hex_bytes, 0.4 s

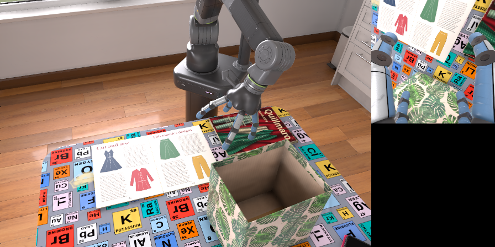R 122 606 654, -39 92 -1, 91 38 -13, 150, tips 0 -86 147, 86 0 147, 0 86 147, -86 0 147. Camera 817, 0 67 74, 100 0 0

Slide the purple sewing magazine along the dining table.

7C981FA5A6B08CB7BD000800800800800800800800800800800800800
